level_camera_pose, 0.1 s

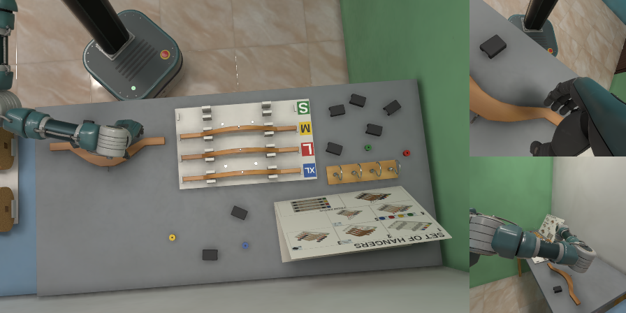R -335 1232 199, 1 93 -37, -6 37 93, 57, tips 15 11 124, 21 82 125, 4 83 126, -13 83 122, -28 85 110. Base. Camera 2119, 0 99 13, 100 1 0
R416808300501593463494537593057t500500500i500500500m500500500r500500500l500500500 B500500500

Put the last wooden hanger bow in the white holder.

R404810296500598480494520598056i500501500r500501500l500501500
